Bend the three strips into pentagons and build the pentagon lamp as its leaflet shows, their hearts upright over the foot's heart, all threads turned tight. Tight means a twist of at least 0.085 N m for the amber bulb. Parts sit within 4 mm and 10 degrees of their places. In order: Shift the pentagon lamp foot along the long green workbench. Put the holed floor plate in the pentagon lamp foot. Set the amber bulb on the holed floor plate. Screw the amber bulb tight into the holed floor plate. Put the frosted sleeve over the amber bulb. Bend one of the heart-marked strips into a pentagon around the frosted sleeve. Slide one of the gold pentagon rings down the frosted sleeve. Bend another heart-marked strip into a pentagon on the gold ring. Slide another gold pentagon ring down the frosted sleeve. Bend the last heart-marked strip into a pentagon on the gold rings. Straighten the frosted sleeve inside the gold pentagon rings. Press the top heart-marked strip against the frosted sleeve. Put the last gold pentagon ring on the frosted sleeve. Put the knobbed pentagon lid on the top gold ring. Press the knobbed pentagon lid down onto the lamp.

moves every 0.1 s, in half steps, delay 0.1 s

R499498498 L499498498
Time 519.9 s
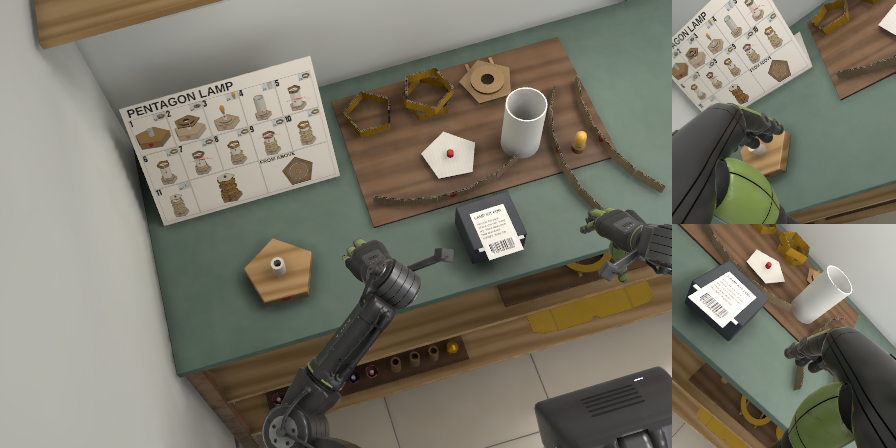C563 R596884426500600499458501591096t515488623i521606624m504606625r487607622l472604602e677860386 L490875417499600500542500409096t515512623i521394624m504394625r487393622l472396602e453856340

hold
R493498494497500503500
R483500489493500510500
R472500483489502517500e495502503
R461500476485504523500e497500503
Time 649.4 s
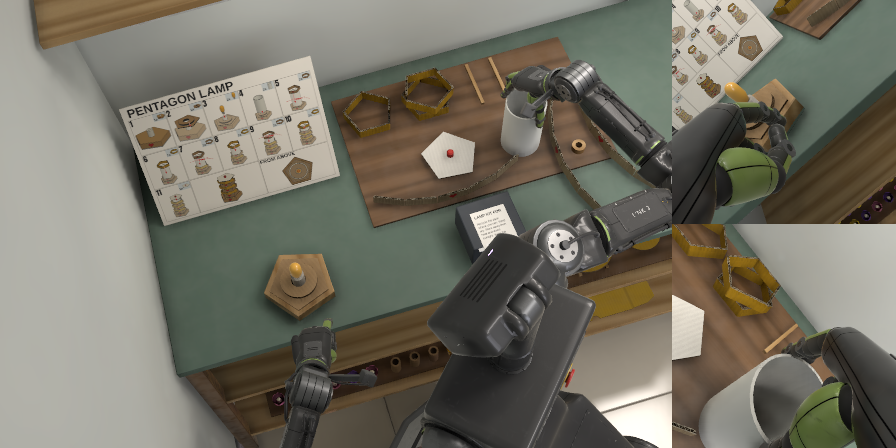C563 R571901522500600501443499582085t515499625i524600626m506597626r490540563l480539556e631865444 L459916395499599514506514401000t532422594i529390621m506460564r490463558l478463555e440878290

hold
Ri500495501r500500497l500500498
Rt500509501m500497500r500500497l500500498
hold
R499494498r499501497l500501498
R499470498
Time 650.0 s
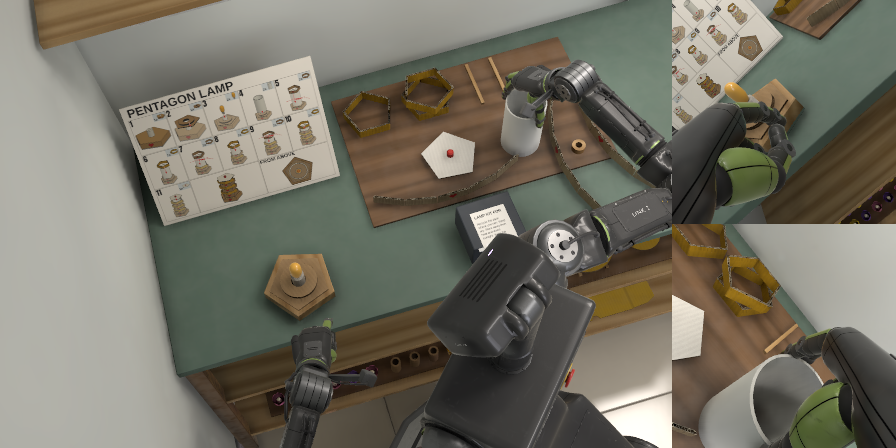C563 R571901522500600500443500582084t515499625i524599626m506597625r491540559l479539554e631865444 L459916395499599514506514401000t532422594i529390621m506460564r490463558l478463555e440878290

R493444496
R468438480500496500500r500501498l500501499e495490515
R440444462500494500500e492492521
R421452450500494500500e488488528
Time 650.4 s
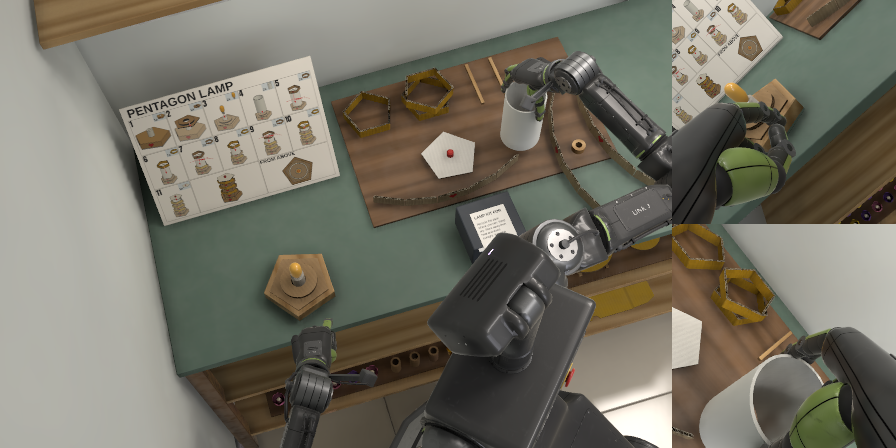C563 R567890519500600500442500581084t515499625i524599626m506597625r490541557l478541552e630862447 L459916395499599514506514401000t532422594i529390621m506460564r490463558l478463555e440878290

R413462443500492500500r500501499l500501499e484484533
R409466442500492500500e480486538
R409468442500492500500e471480548
R407470439499492502500e464476552
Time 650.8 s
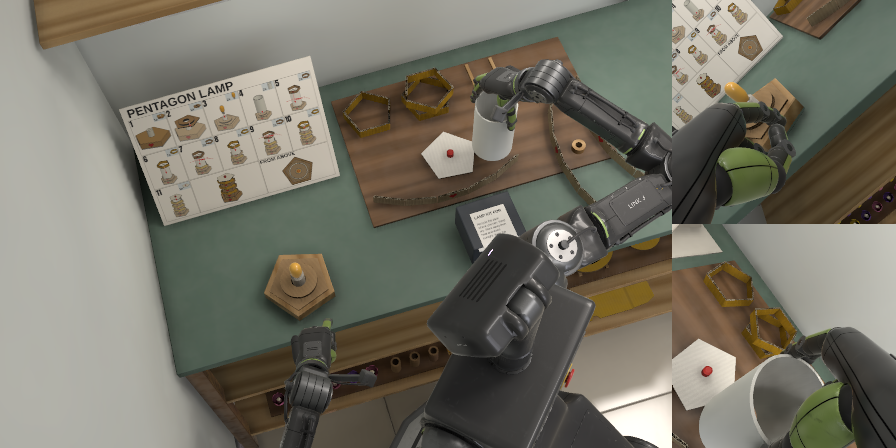C563 R548882507500600501437499578084t515499625i524599626m506597625r490542556l478542551e626858455 L459916395499599514506514401000t532422594i529390621m506460564r490463558l478463555e440878290

R409472440498492501500e458474556
R407472439500492500500e450468562
R409476440500492500500
R407474439499492502500
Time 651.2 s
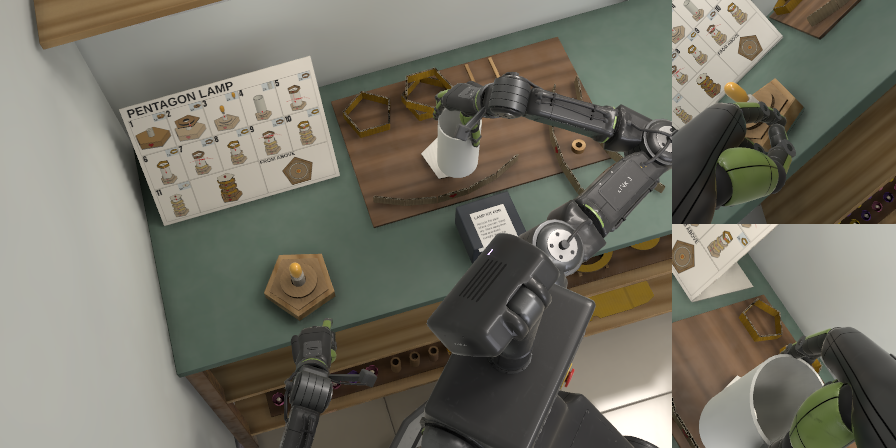C563 R526876492500600501432500574084t515499625i524599626m506597625r490542556l478542551e615852469 L459916395499599514506514401000t532422594i529390621m506460564r490463558l478463555e440878290

R407474439499492502500
R408476437500492500500
R408478437500492500500
R406478437500492500500
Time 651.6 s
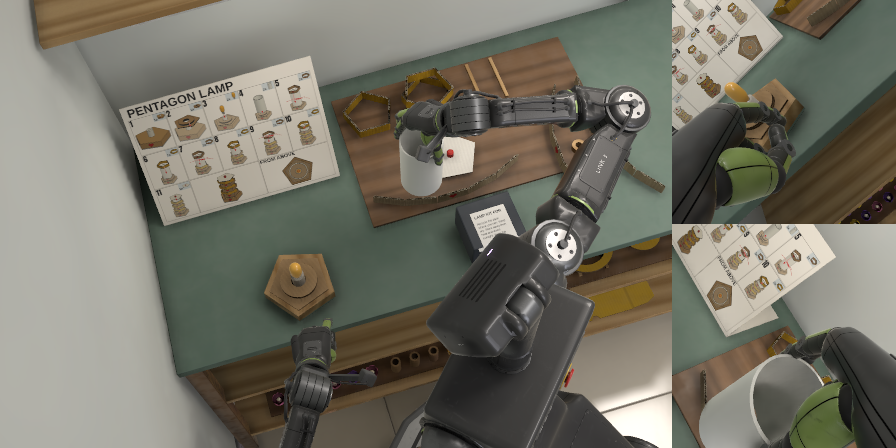C563 R508872481500600501429500570084t515499625i524599626m506597625r490542556l478542551e595842482 L459916395499599514506514401000t532422594i529390621m506460564r490463558l478463555e439878290

R408480437500492500500e390450534
R408480437499492502500e391448522
R408480437499492502500
R410484436499492502500
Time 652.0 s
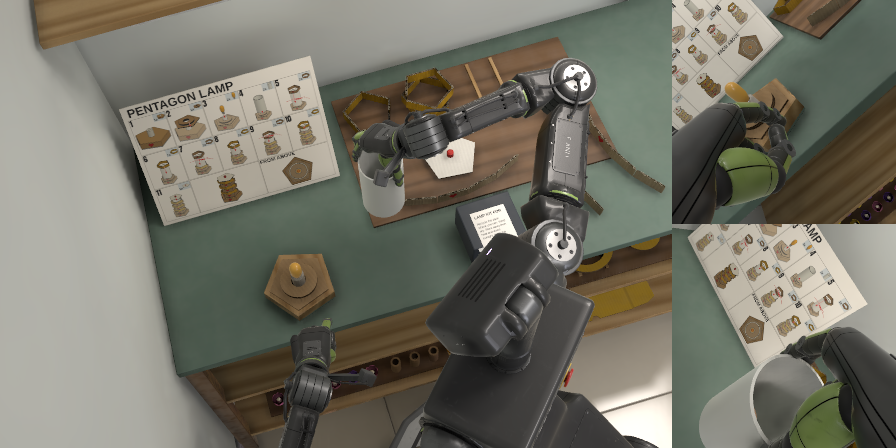C563 R488868468500600500425500566084t515499625i524599626m506597625r490542556l478542551e571831487 L459916395499599514506514401000t532422594i529390621m506460564r490463558l478463555e440878290

R409486435499492502500t501508501i499496501r500501500
R410488438500492500500
R410492438500494500500e392472476
R408498437499494502500e396476469
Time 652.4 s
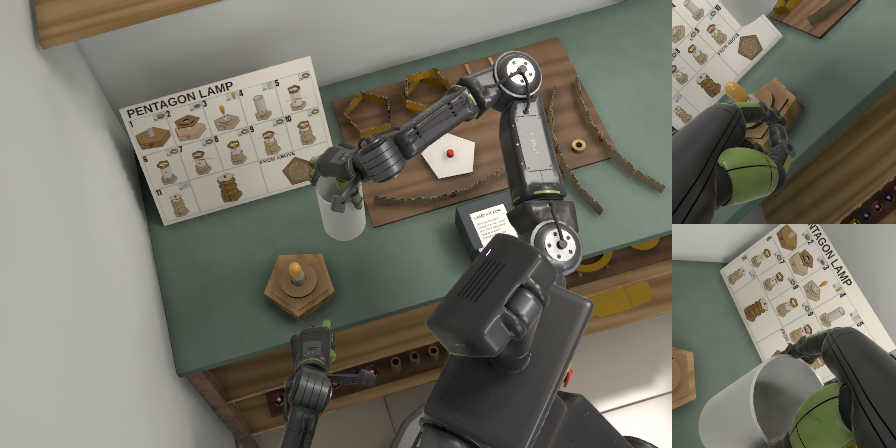C563 R467866454501600500421501561084t515499625i524599626m506597625r490543556l478542551e546825484 L459916395499599514506514401000t532422594i529390621m506460564r490463558l478463555e440878290

R410504438501492502500
R419522443501492502500
R429542450499492502500
R460570472
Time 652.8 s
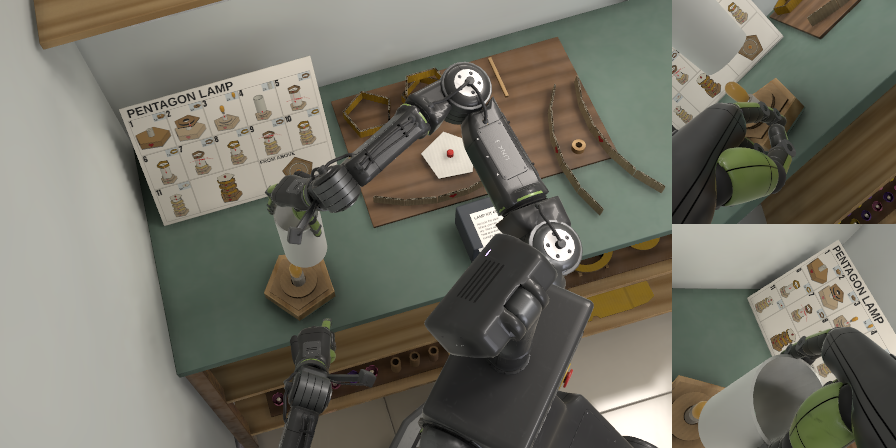C563 R448870441500600500418500557084t515499625i524599626m506597625r490543556l478542551e526825477 L459916395499599514506514401000t532422594i529390621m506460564r490463558l478463555e440878290

R488588492e480538498 L502498501
R504582501
R506562502
R504534501
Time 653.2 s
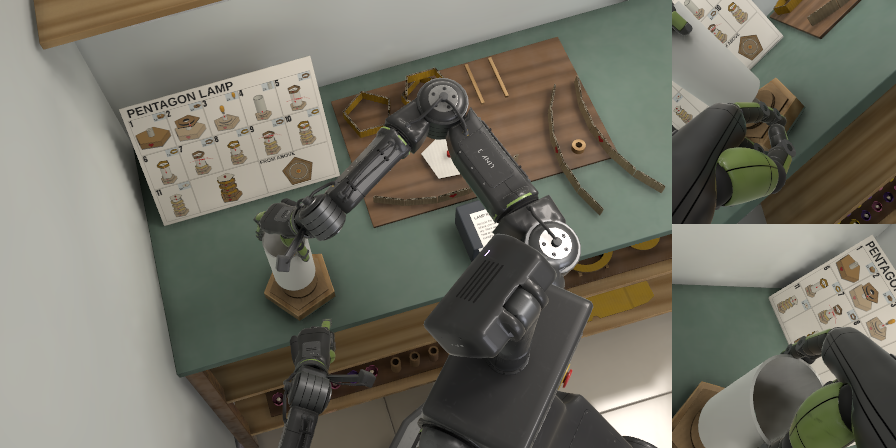C563 R445887439500600500417500556084t515499625i524599626m506597625r490543556l478542551e523832477 L459916395499599514506514401000t532422594i529390621m506460564r490463558l478463555e440878290

hold
hold
hold
hold
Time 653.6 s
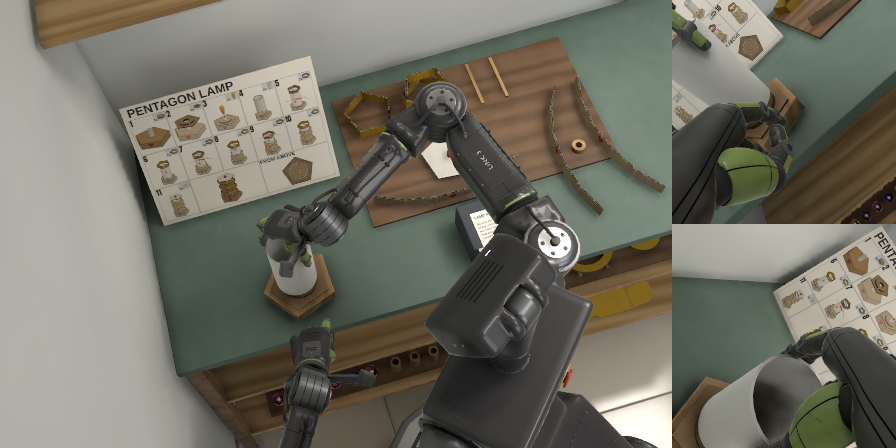C563 R445890439500600500417500556084t515499625i524599626m506597625r490543556l478542551e523833477 L459916395499599514506514401000t532422594i529390621m506460564r490463558l478463555e440878290

hold
R504498501
R506498502
hold
Rt499507500i500496501
hold
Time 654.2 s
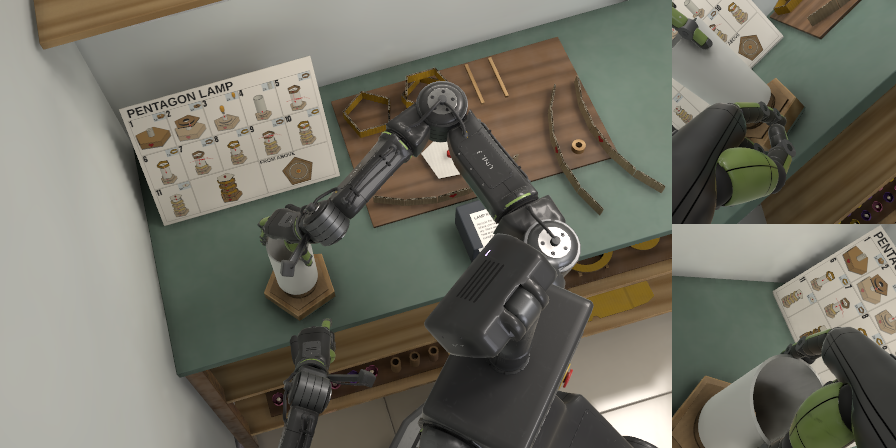C563 R445890439500600500417500556084t515499625i524599626m506597625r490543556l478542551e523833477 L459916395499599514506514401000t532422594i529390621m506460564r490463558l478463555e440878290

hold
R503498497
R504498493t501510501i500494501m500495500
R505500491
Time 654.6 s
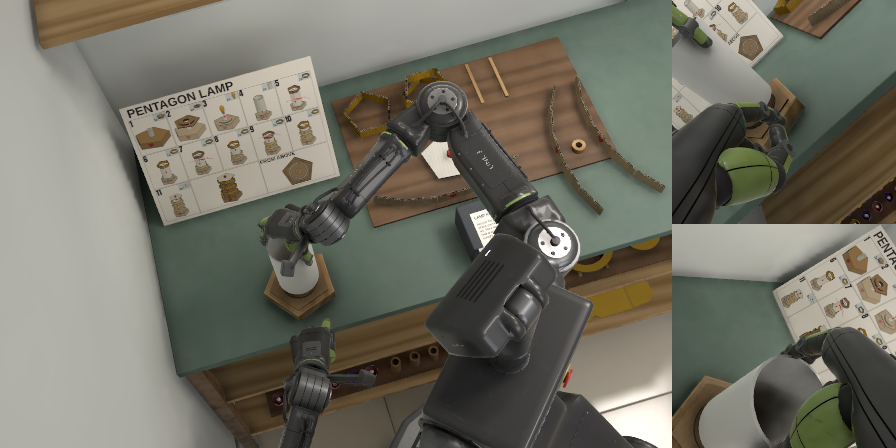C563 R445890439500600500417500556084t514499624i524599626m506597625r490543556l478542551e523833477 L459916395499599514506514401000t532422594i529390621m506460564r490463558l478463555e440878290

R502502492
R502504494
R502506499
R502508501
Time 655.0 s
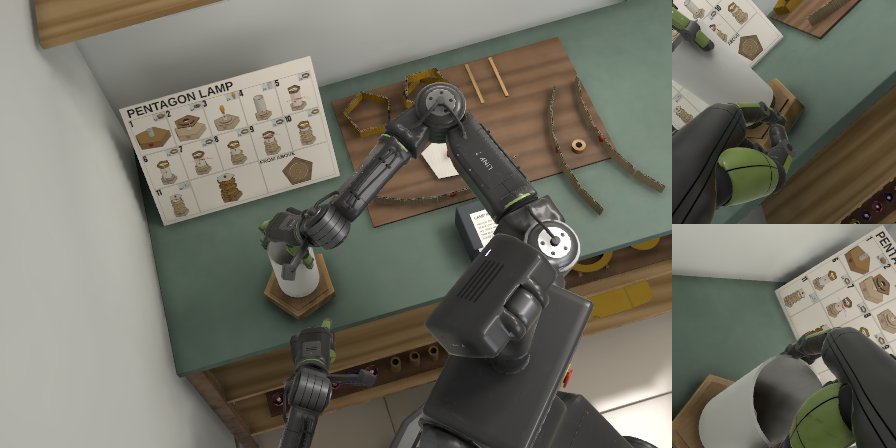C563 R445891438500600500417500556083t515499624i524597626m506597625r490543556l478542551e522834477 L459916395499599514506514401000t532422594i529390621m506460564r490463558l478463555e440878290

R502508501i499497500m500495500
R502506501
R504504501
R504504501
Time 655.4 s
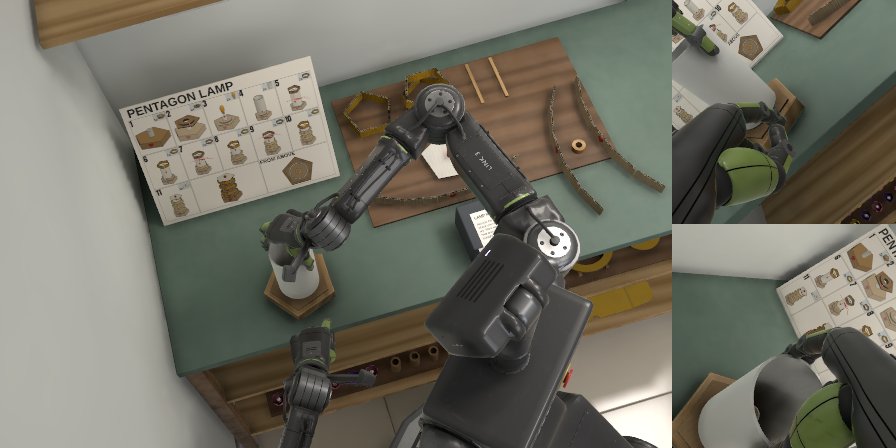C563 R445893438500600500417500556082t515499624i523596626m506597625r490543556l478542551e523835477 L459916395499599514506514401000t532422594i529390621m506460564r490463558l478463555e440878290

R502506501
R502506501
R502498499
R502496501
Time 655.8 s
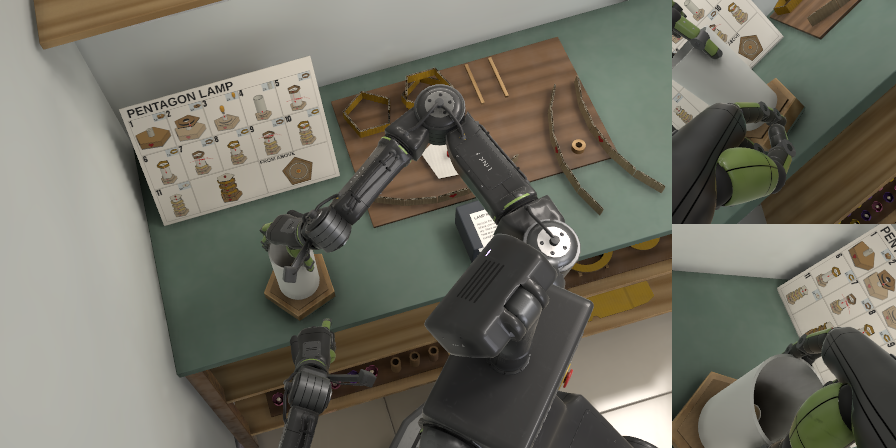C563 R445894438499600500417500556082t515499624i523597626m506597625r490543556l478542551e522835477 L459916395499599514506514401000t532422594i529390621m506460564r490463558l478463555e440878290

hold
R502498501
hold
hold
Rt499509501i500498501
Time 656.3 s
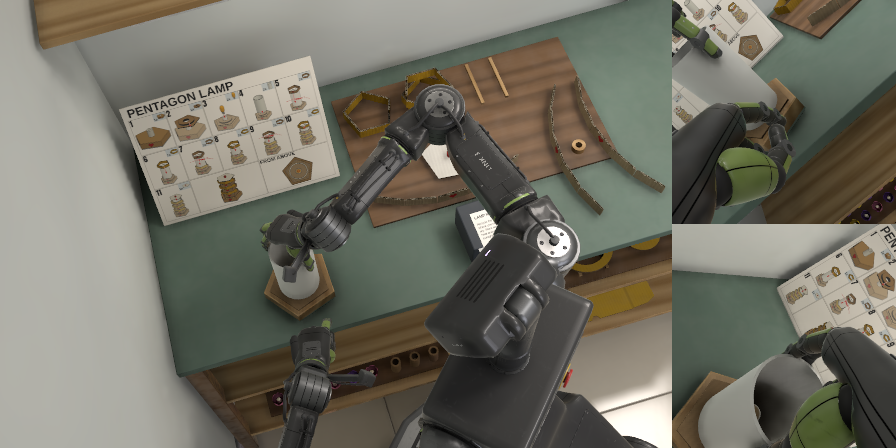C563 R445894438500600500417500556084t515499624i524597626m506597625r490543556l478542551e523835477 L459916395499599514506514401000t532422594i529390621m506460564r490463558l478463555e440878290

Rt500504500i500499500m500498500
Rt500499500i500501500m500501500
Rt500497500i500502500m500503500
Rt500496500i500504500m500504500
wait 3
Rt500499500i499501500m500502500
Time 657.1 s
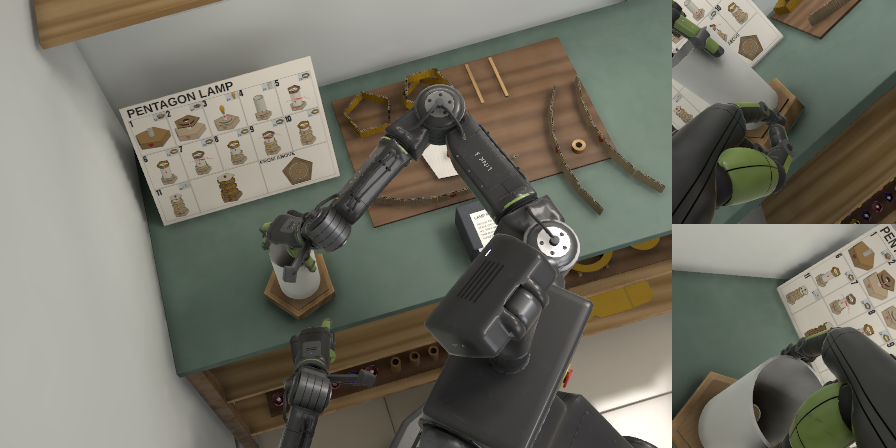C563 R445894438500600500417500556092t515494624i524602626m506601625r490543556l478542551e523835477 L459916395499599514506514401000t532422594i529390621m506460564r490463558l478463555e440878290

R502482501t500494499i500503499m500505500r500500503l500499501
R502462499t500498500m500497500r500497509l501497509
R504446499500502500500t500514500i500502499m500488500r500497510
R510442503500504500500t500515501m500488500
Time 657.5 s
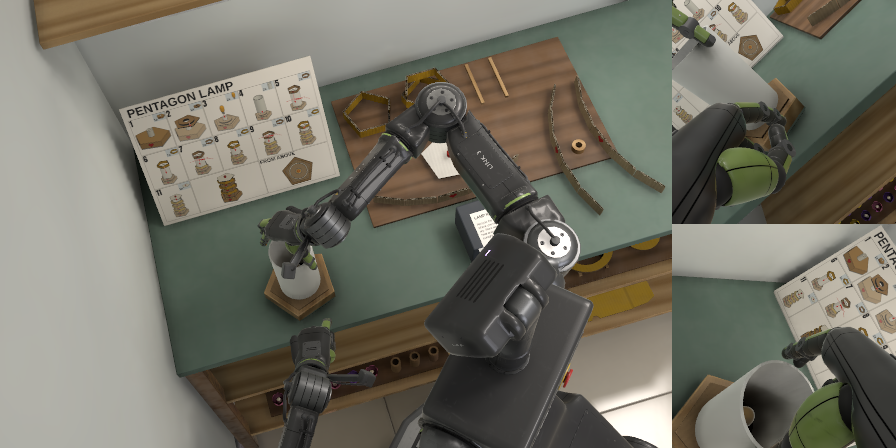C563 R446885438499600500418500557085t515499625i523603625m506596625r490540565l479539559e523832477 L459916395499599514506514401000t532422594i529390621m506460564r490463558l478463555e440878290

R533450516500516500500t500512500m500488500
R566464532500532500500t500511500m500488500e539476516
R587482544495540496500t500512500m500488500e554484522
R595496551490542491500t500513500i501504499m500488500e563498527
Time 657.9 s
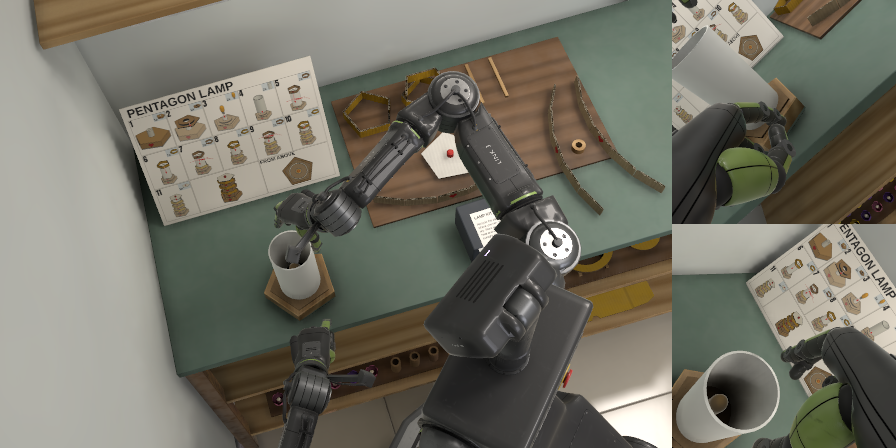C563 R458879444500600499431501572065t515511625i523600626m506583625r490540566l479539560e532828480 L459916395499599514506514401000t532422594i529390621m506460564r490463558l478463555e440878290

R597508552483542487500t500511500m500488500e569508527
R595514551477542485500t500509500m500488500
R595516551475542484500t500508500m500495500
R597518554475542486500t500502500m500495500
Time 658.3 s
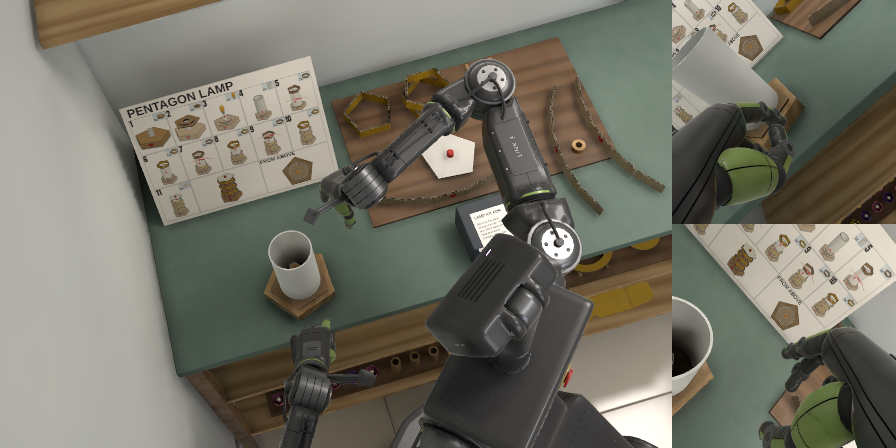C563 R478882455507598482458519589048t515523625i524604625m506570625r490540566l479539560e549831486 L459916395499599514506514401000t532422594i529390621m506460564r490463558l478463555e440878290

R597520552476542491500t500502500m500497500
R597522552479542494500t500499499i500499500m500499499
R598524550483542495500t500505499i500496501m500498499r500500499l500501499
R598524550484542497500t500503500i500493500m500499500r499500500l500501500
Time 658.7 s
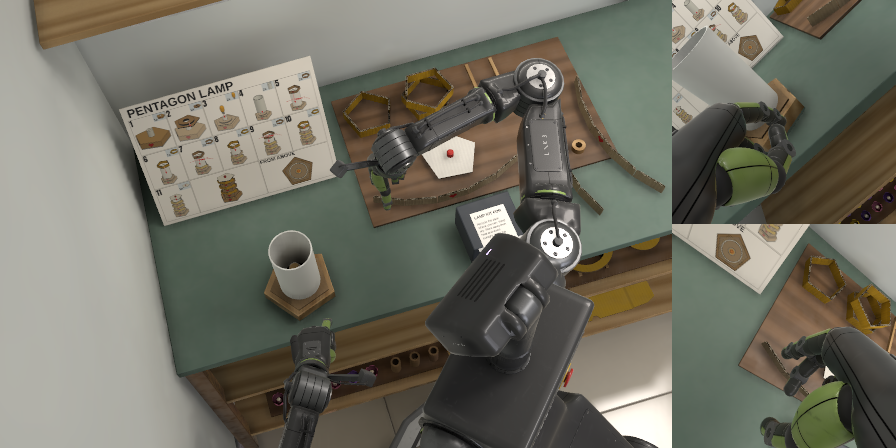C563 R499886466503593465488535593045t515525624i524602625m506568625r490540566l479539559e572838488 L459916395499599514506514401000t532422594i529390621m506460564r490463558l478463555e440878290

R597524547488542499500t500501500i500488500
R597526545494542500500t500500501i500489500l500500501
R595526545500542500500i500489500
R596524543503542497500i500488500r501500500
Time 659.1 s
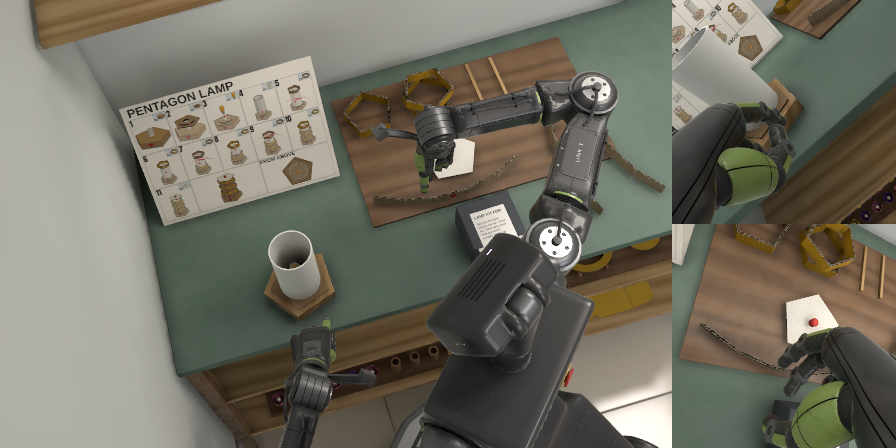C563 R522893478488591461521541589035t515527625i524587626m506566625r489540566l478539560e596844481 L459916395499599514506514401000t532422594i529390621m506460564r490463558l478463555e440878290

R596524543507542496500i500489500
R592526542512542495500i500489500e573522451
R592528542515542492500t500500499i500488500e566520453
R592528540515542490500i500491500e553516455
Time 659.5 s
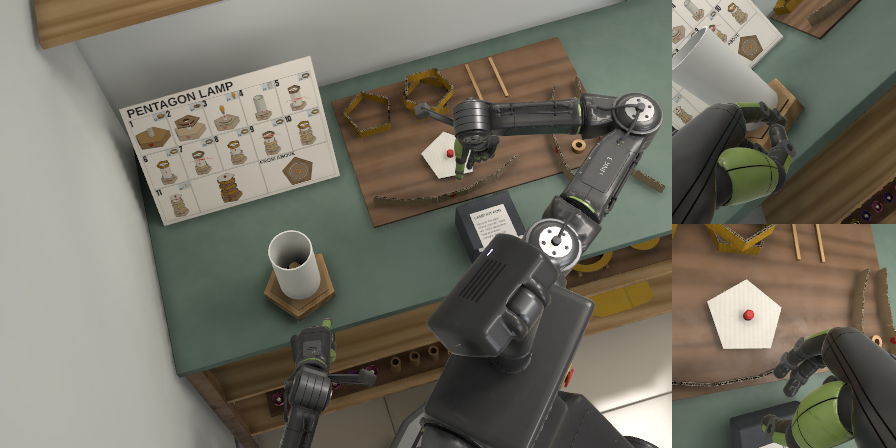C563 R543899488482595474550532580027t515527625i524572626m506566625r490540566l479539560e613848471 L459916395499599514506514401000t532422594i529390621m506460564r490463558l478463555e439878290

R592528540519544487500t500505498i500500499m500498499r500500499l500500499
R590530541520544483500t500499500i500498500m501500500r499500500
R588530541521542479500t500503500i500497500m500498500r500500499
R588530541519542477500t501506499i499494499m500497499r500500497l501500498
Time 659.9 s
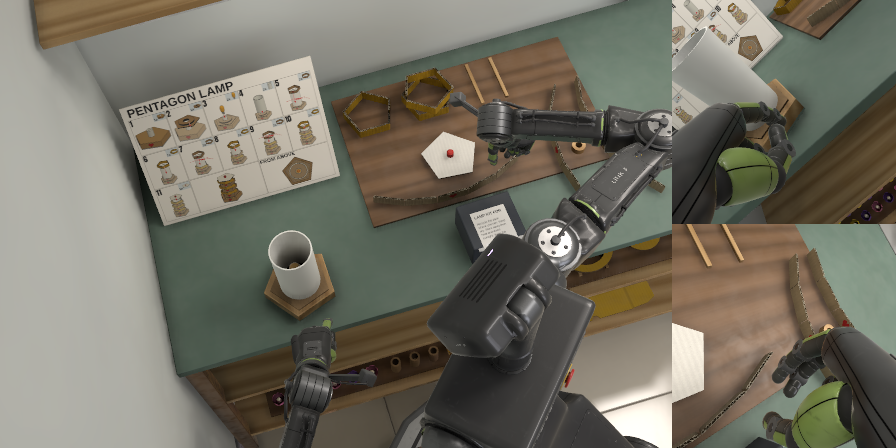C563 R560906497487599490574516565024t515529624i524570625m506566625r490540566l478539559e621848463 L459916395499599514506514401000t532422594i529390621m506460564r490463558l478463555e439878290

R586532540516542480500t501509498i499494499m500496499l501500497e507500490
R586534542511542484500t500497500i500499500m500502500r500500501l500500501
R586536542505542489500t499493501l500500502
R582538539504540495500l500500502
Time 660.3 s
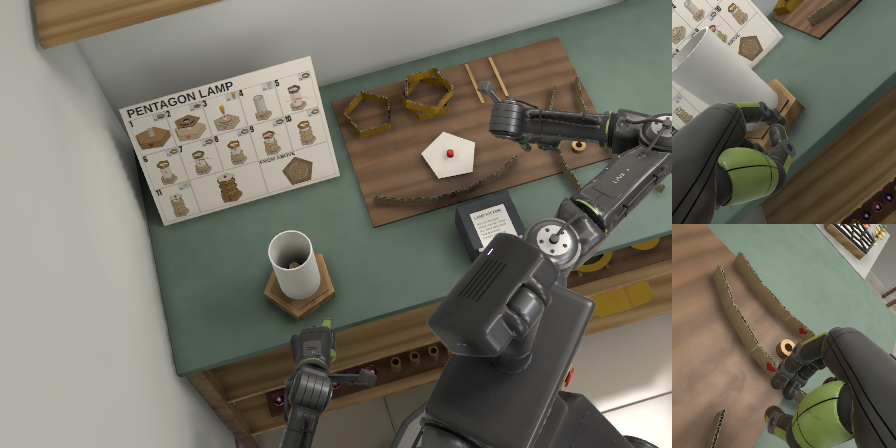C563 R582915508498600501593502536022t515529624i523566625m506566625r490540566l479539559e622848461 L459916395499599514506514401000t532422594i529390621m506460564r490463558l478463555e440878290

R569536533502536499500
R553534524500530500500
R529522515500518500500
R511508505
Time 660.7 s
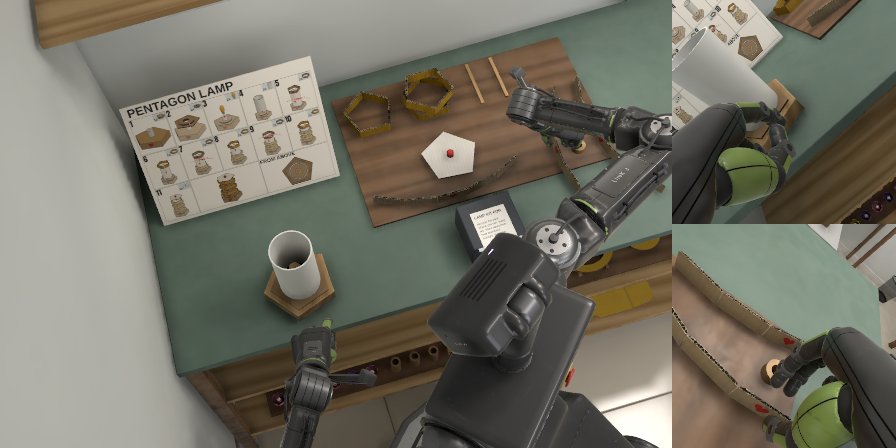C563 R592921513498600501598502518024t515527624i524567625m506566625r490540566l479539559e622848461 L459916395499599514506514401000t532422594i529390621m506460564r490463558l478463555e440878290

hold
hold
hold
hold
R497498497
